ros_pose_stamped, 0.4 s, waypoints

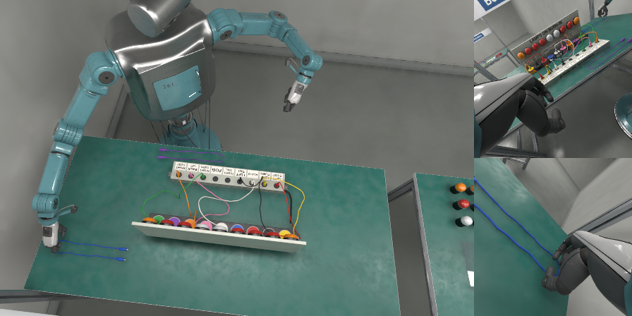R 408 -701 29, -5 -6 -100, 80 -60 0, 10, tips 17 30 106, 18 65 108, 7 43 74. L 370 398 189, -17 -20 -96, -77 64 0, 10, tips 18 -29 106, 18 -64 107, 7 -44 75. Base. Camera 912 -203 1293, -35 23 -91, 49 87 3
right_pose: {position: {x: 0.4078, y: -0.7013, z: 0.0290}, orientation: {x: 0.893, y: 0.447, z: -0.037, w: 0.018}}
right_gripper: {position: 0.0095}
right_thumb: {thumb_x: 0.0172, thumb_y: 0.0295, thumb_z: 0.1063}
right_index: {index_x: 0.0175, index_y: 0.0648, index_z: 0.1075}
right_middle: {middle_x: 0.0066, middle_y: 0.0434, middle_z: 0.0738}
left_pose: {position: {x: 0.3697, y: 0.3977, z: 0.1890}, orientation: {x: 0.419, y: -0.898, z: 0.056, w: 0.120}}
left_gripper: {position: 0.0098}
left_thumb: {thumb_x: 0.0180, thumb_y: -0.0292, thumb_z: 0.1061}
left_index: {index_x: 0.0176, index_y: -0.0643, index_z: 0.1075}
left_middle: {middle_x: 0.0066, middle_y: -0.0436, middle_z: 0.0746}
base: {forward: 0.0000, left: 0.0000, turn_left: 0.000}

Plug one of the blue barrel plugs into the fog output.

right_pose: {position: {x: 0.4089, y: -0.7009, z: -0.0077}, orientation: {x: 0.893, y: 0.448, z: -0.037, w: 0.019}}
right_gripper: {position: 0.0098}
right_thumb: {thumb_x: 0.0170, thumb_y: 0.0293, thumb_z: 0.1059}
right_index: {index_x: 0.0179, index_y: 0.0649, index_z: 0.1078}
right_middle: {middle_x: 0.0066, middle_y: 0.0435, middle_z: 0.0734}
left_pose: {position: {x: 0.3701, y: 0.3975, z: 0.1888}, orientation: {x: 0.419, y: -0.898, z: 0.056, w: 0.120}}
left_gripper: {position: 0.0096}
left_thumb: {thumb_x: 0.0181, thumb_y: -0.0287, thumb_z: 0.1068}
left_index: {index_x: 0.0175, index_y: -0.0640, index_z: 0.1074}
left_middle: {middle_x: 0.0066, middle_y: -0.0437, middle_z: 0.0747}
base: {forward: 0.0000, left: 0.0002, turn_left: 0.000}
